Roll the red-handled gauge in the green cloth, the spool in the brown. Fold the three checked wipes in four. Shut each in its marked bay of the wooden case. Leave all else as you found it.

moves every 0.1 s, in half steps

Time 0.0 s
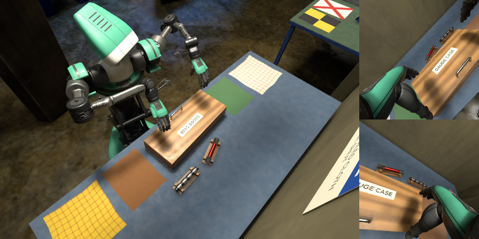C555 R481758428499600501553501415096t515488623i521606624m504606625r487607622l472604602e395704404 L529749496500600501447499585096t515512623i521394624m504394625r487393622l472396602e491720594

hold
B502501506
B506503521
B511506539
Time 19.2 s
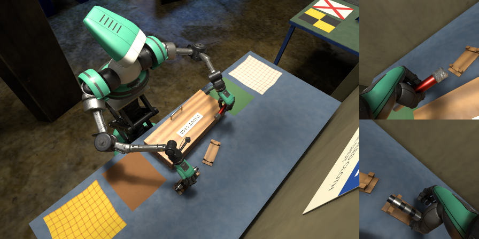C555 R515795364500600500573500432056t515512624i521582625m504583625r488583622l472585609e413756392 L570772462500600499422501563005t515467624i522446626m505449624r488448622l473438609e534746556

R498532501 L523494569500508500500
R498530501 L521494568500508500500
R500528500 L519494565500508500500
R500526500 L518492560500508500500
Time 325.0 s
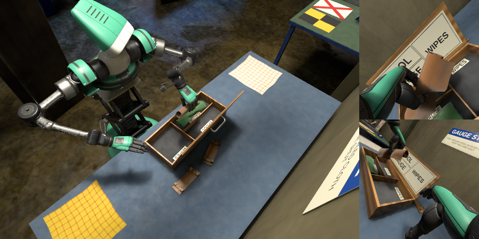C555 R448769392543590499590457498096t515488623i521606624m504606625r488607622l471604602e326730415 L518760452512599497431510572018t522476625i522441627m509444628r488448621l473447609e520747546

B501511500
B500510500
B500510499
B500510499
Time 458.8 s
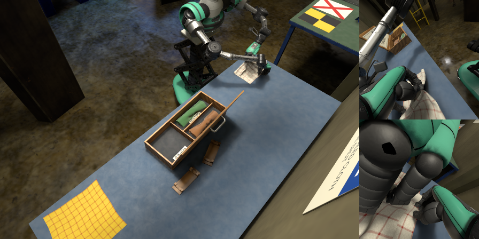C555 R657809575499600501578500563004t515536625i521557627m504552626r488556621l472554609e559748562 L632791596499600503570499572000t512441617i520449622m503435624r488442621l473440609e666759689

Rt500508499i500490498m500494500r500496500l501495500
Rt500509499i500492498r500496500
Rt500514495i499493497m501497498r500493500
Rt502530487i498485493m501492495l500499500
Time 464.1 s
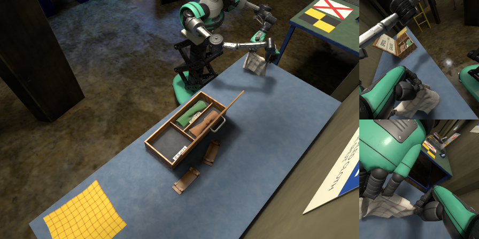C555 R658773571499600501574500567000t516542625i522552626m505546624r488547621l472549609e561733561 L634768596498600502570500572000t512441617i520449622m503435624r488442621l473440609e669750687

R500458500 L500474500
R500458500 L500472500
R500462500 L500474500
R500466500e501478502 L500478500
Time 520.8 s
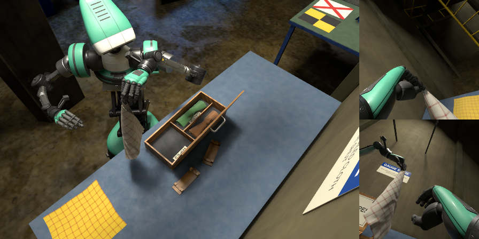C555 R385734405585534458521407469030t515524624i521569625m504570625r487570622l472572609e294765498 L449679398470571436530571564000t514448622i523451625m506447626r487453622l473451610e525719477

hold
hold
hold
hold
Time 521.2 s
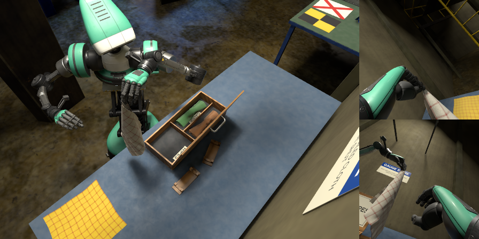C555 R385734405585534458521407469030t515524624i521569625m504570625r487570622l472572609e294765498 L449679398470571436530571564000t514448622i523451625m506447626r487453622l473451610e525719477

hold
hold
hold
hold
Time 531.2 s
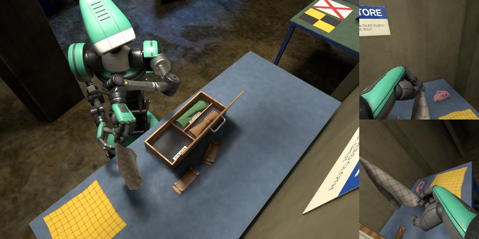C555 R423760394587521454453500412035t515522624i521572625m504572625r487573622l472574609e365801501 L445693361479574436430534563000t513447622i522454624m506445627r487453622l473451610e492714453

hold
hold
hold
hold
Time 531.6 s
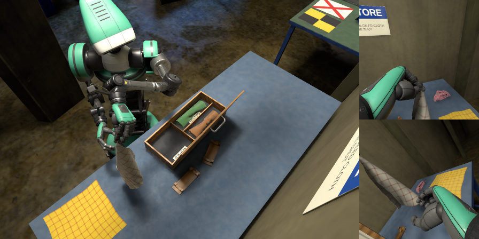C555 R423760394587521454453500412035t515522624i521572625m504572625r487573622l472574609e365801501 L445693361479574436430534563000t513447622i522454624m506445627r487453622l473451610e492714453

hold
hold
hold
hold
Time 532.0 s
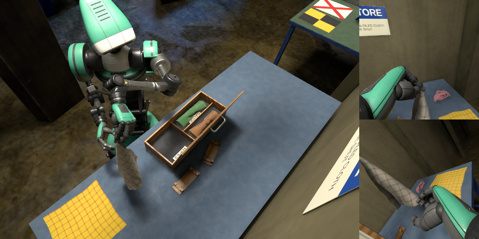C555 R423760394587521454453500412035t515522624i521572625m504572625r487573622l472574609e365801501 L445693361479574436430534563000t513447622i522454624m506445627r487453622l473451610e492714453

hold
hold
hold
hold
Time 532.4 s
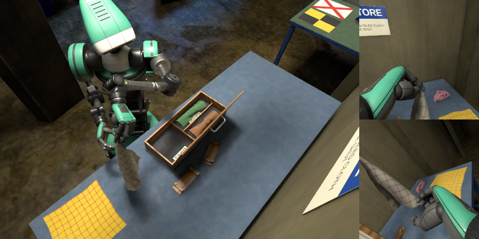C555 R423760394587521454453500412035t515522624i521572625m504572625r487573622l472574609e365801501 L445693361479574436430534563000t513447622i522454624m506445627r487453622l473451610e492714453

hold
hold
hold
hold
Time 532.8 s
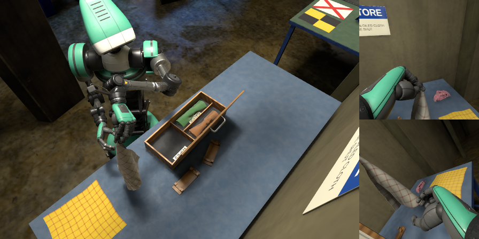C555 R423760394587521454453500412035t515522624i521572625m504572625r487573622l472574609e365801501 L445693361479574436430534563000t513447622i522454624m506445627r487453622l473451610e492714453

hold
hold
hold
hold
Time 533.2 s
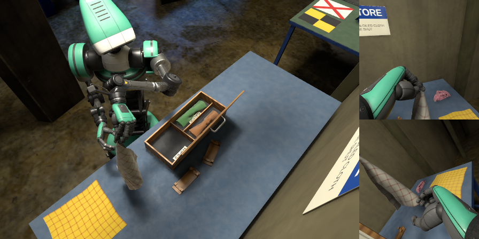C555 R423760394587521454453500412035t515522624i521572625m504572625r487573622l472574609e365801501 L445693361479574436430534563000t513447622i522454624m506445627r487453622l473451610e492714453

hold
hold
hold
hold
hold
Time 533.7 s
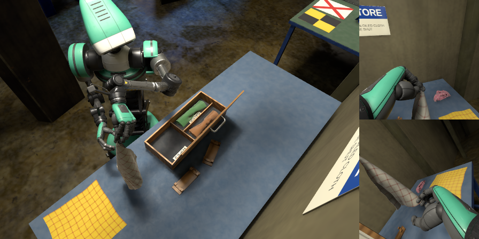C555 R423760394587521454453500412035t515522624i521572625m504572625r487573622l472574609e365801501 L445693361479574436430534563000t513447622i522454624m506445627r487453622l473451610e492714453

hold
hold
hold
hold
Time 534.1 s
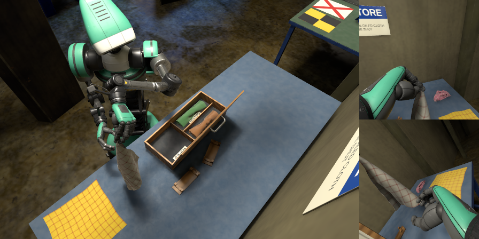C555 R423760394587521454453500412035t515522624i521572625m504572625r487573622l472574609e365801501 L445693361479574436430534563000t513447622i522454624m506445627r487453622l473451610e492714453

hold
hold
hold
R501498502500502500500e495500497
R503498500e492500493 L498500501500498500500
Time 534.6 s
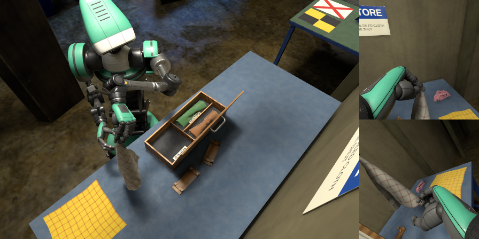C555 R423760394586521454453500412035t515522624i521572625m504572625r487573622l472574609e365801501 L445693361479574436430534563000t513447622i522454624m506445627r487453622l473451610e492714453

R506500498500504500500e494500492 L497500500500496500500
R509500495500506500500e501498492 L497500497500494500500
R512500493500508500500e508498494 L496498495501492502500
R514500491500508500500e515496493 L495498497501492502500
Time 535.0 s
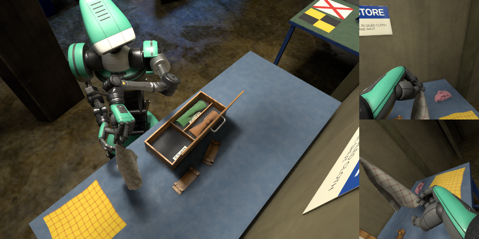C555 R425760393584521450449500414035t515522624i521572625m504572625r487573622l472574609e365801499 L444693360482574436427534560000t513447622i522454624m506445627r487453622l473451610e490713453

R517500492500510500500e518496493 L495500497503490500500
R519498492500510500500e522496492 L496500495503488500500
R521498491500512500500e525494493 L493500495501488502500
R521500491500512500500e523494494 L493502495501488502500
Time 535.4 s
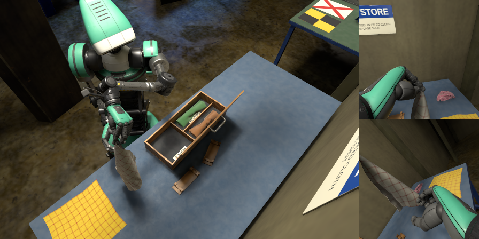C555 R429760391580521444442500418035t515522624i521572625m504572625r487573622l472574609e369800498 L443693359486575435422532554000t513447622i522454624m506445627r487453622l473451610e485711452

R518498491500512500500e522494492 L493500495501488502500
R518498491500512500500e521494491 L495500494501488502500
R521498491500512500500e521494488 L493500495501488502500
R521500491500512500500e520492489 L493500495501488502500
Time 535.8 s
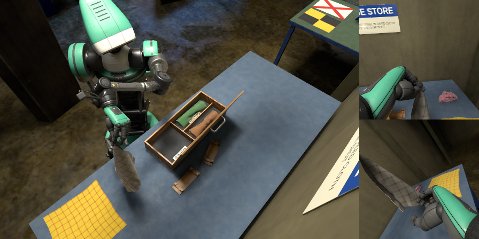C555 R433760388575521437436500423035t515522624i521572625m504572625r487573622l472574609e373799496 L442694358491576435418531548000t513447621i522454624m506445627r487453622l473451610e480710451

R520500489500510500500e518492488 L493502495501488502500
R519498492500510500500e517492486 L496500495501488502500
R518500493500510500500e516494485 L496500495501490502500
R517498492500510500500e513492484 L495500497501490502500
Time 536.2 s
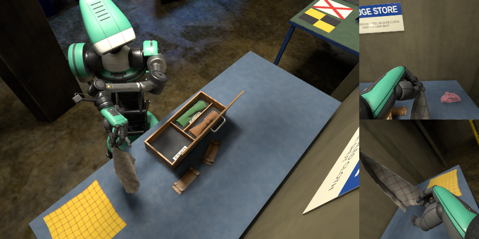C555 R436760386570521432430500428035t515522624i521572625m504572625r487573622l472574609e377797494 L441694357494576436414529542000t513447621i522454624m506445627r487453622l473451610e475708451

R515498493500508500500e509492482 L495500497501492502500
R512498496500506500500e502494483 L495500497501494502500
R507500497500504500500e496496483 L499500498502496499500
R503498497500504500500e492498483 L499498498500496500500
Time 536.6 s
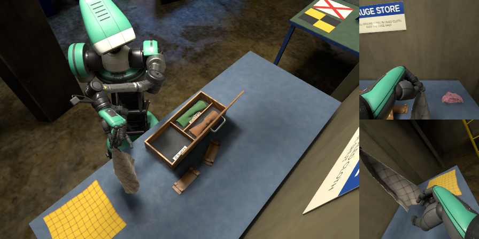C555 R438760385567521429427500431035t515522624i521572625m504572625r487573622l472574609e377796490 L441694356497577436412528538000t513447621i522454624m506445627r487453622l473451610e471707451

L500498500500498500500
L500500500
hold
hold
hold
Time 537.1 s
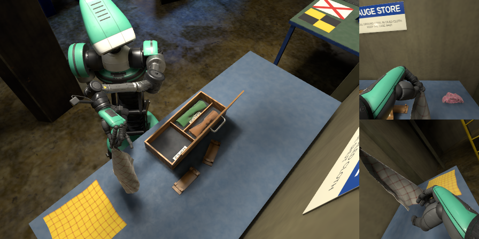C555 R439760385567521428427500432035t515522624i521572625m504572625r487573622l472574609e377796489 L441694356497577436412528538000t513447621i522454624m506445627r487453622l473451610e470706451

hold
hold
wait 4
R502500499t500503500i500497500m500497500r500496500l500497500e495498491
R505500496500502500500t500505499i500498500m500499500e493496485
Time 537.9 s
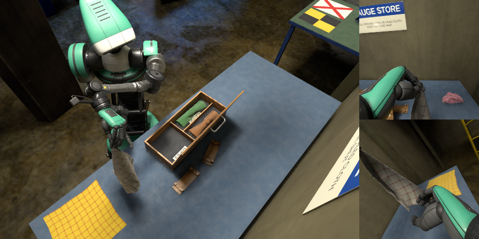C555 R439760385567521428427500432034t515522624i521572625m504571625r487572622l472574609e376796489 L441694356497577436412528538000t513447621i522454624m506445627r487453622l473451610e471707451

R510500490500506500500t501517496i500493499m500496499l500497500e498492478
R511498486500508500500t500501500i500501500m500500501e506488475
R516500482500508500500t501509498i500495499m500497499e511486473
R518500481500510500500t499492502i500501501m500500501e513484472
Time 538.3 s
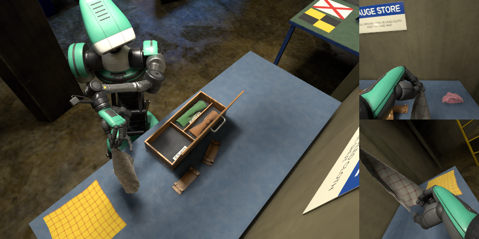C555 R441760382563521425424500436023t515531623i521568625m504569625r487569622l472571609e377794484 L441694356497577436412528538000t513447621i522454624m506445627r487453622l473451610e471706451

R518500478500512500500e516482469
R518498478500510500500e517480471
R518500478500508500500t500497501e513480472
R516500479500506500500e509480472
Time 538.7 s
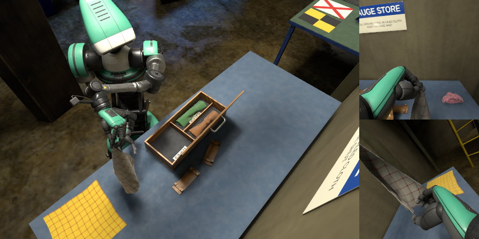C555 R444760377557521421419500441028t514525624i521568626m504569626r487569622l472571609e380790478 L441694356497577436412528538000t513447621i522454624m506445627r487453622l473451610e471706451

R515502477500506500500e507482471
R514502479e506482472
R514502479500504500500e504482473
R512500483500504500500e504480476
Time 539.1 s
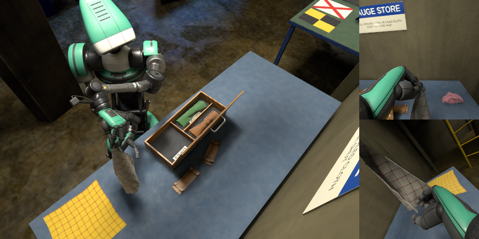C555 R447761372555520419417500444028t515525625i521568626m504569626r487569622l472571609e381786472 L441694356497577436412528538000t513447621i522454624m506445627r487453622l473451610e471706451

R508500488e501484479
R505498493e497490484
Re497494490
hold
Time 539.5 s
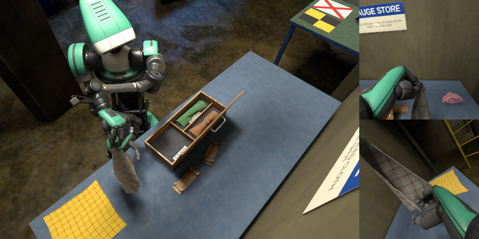C555 R448761370554520418416500445028t515525625i521568626m504569626r487569622l472571609e381784469 L441694356497577436412528538000t513447621i522454624m506445627r487453622l473451610e471706451

hold
R500500500
hold
hold
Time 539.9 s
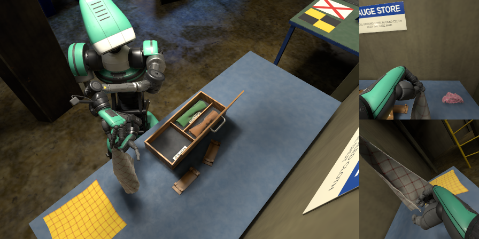C555 R448761370554521418416500445028t515525625i521568626m504569626r487569622l472571609e381783469 L441694356497577436412528538000t513447621i522454624m506445627r487453622l473451610e471706451

hold
hold
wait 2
Rt500503500i500498500m500497500r500498500l500498500
Rt500506500i500494500m500494500r500494500l500495500
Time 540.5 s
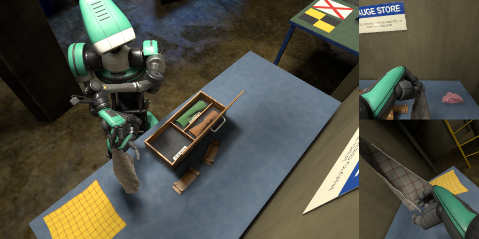C555 R448761370554521418416500445026t515526625i521567626m504567626r487568622l472570609e381783469 L441694356497577436412528538000t513447621i522454624m506445627r487453622l473451610e471706451

R498498501l500495500e494496489
Rt500505500i500494500m500494500r500494500l500494500e494496489
Rt500505500i500494500m500494500r500494500l501494500
R501498502500500500500t500505500i500494500m500494500r500494500l501494500
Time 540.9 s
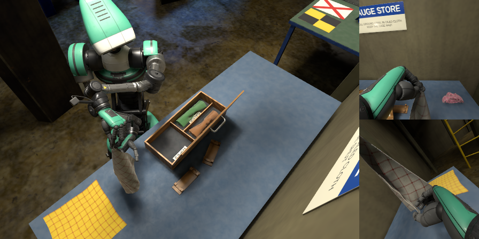C555 R448761370554521418416500445012t515533625i521560626m504560626r487560622l472563609e380783468 L441694356497577436412528538000t513447621i522454624m506445627r487453622l473451610e471706451

Rt500505500i500494500m500494500r500494500l500494500
Rt500505500i500494500m500494500r501494500l500495500
Rt500505500i500494500m500494500r501494500l500494500
Rt500505499i500493499m500494499r500494500l500494500
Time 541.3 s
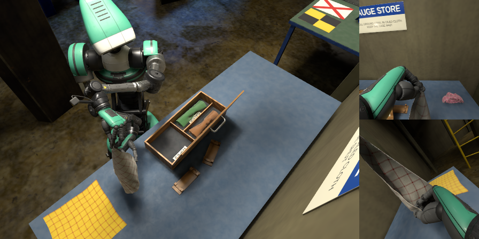C555 R448761370553521418416500445000t515538625i521553626m504553626r488553622l472556610e380783468 L441694356497577436412528538000t513447621i522454624m506445627r487453622l473451610e471706451

Rt500506499i500493498m500494499r500494500l500494500
Rt500507499m500495499r500495499l500494500
Rt501507498m500498499
Rt503523491i498486495m501494497
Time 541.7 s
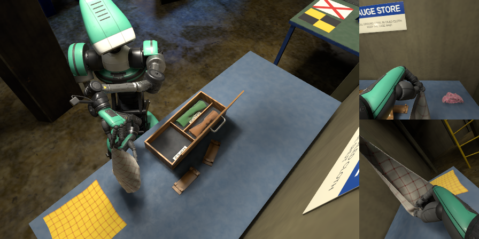C555 R448761370553521418416500445000t514538625i521552626m504550626r488547621l472549610e380783468 L441694356497577436412528538000t513447621i522454624m506445627r487453622l473451610e471706451

Rt505537481i497478490m501490494
Rt506542476i497475488m501488493
Rt507542476
hold
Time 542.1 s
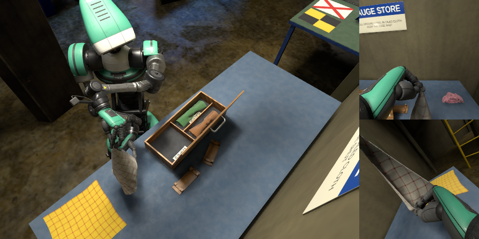C555 R448761370554521418416500445000t515542624i522549625m507550626r488547621l472549610e380783468 L441694356497577436412528538000t512447621i522455624m506444627r487453622l473451610e471706451

R500498500e493494488
Re489492483
R498496501
R498498501e492496491
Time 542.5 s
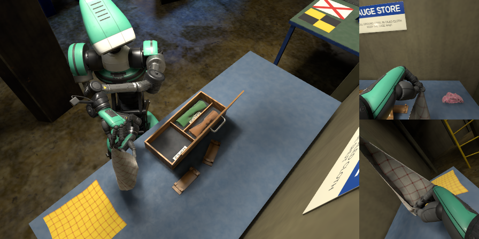C555 R448761370553521418416500445000t515542624i522549625m507550626r488547621l472549610e378782466 L441694356497577436412528538000t512447621i522455624m506444627r487453622l473451610e471706451

hold
hold
hold
hold
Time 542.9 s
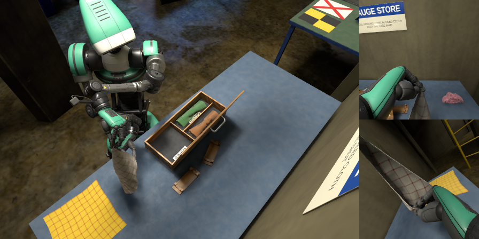C555 R448761370553521418416500445000t515542624i522549625m507550626r488547621l472549610e378782465 L441694356497577436412528538000t512447621i522455624m506444627r487453622l473451610e471706451

hold
hold
hold
hold
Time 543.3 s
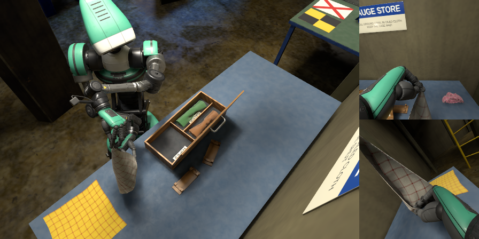C555 R448761370553521418416500445000t515542624i522549625m507550626r488547621l472549610e378782465 L441694356497577436412528538000t512447621i522455624m506444627r487453622l473451610e471706451

hold
hold
hold
hold
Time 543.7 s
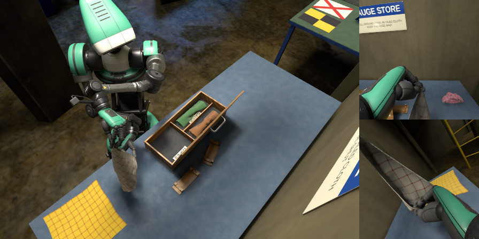C555 R448761370553521418416500445000t515542624i522549625m507550626r488547621l472549610e378782465 L441694356497577436412528538000t512447621i522455624m506444627r487453622l473451610e471706451

hold
hold
hold
hold
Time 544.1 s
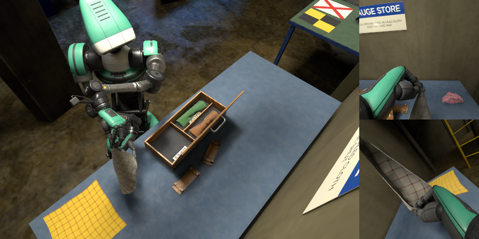C555 R448761370553521418416500445000t515542624i522549625m507550626r488547621l472549610e378782465 L441694356497577436412528538000t512447621i522455624m506444627r487453622l473451610e471706451

hold
hold
hold
hold
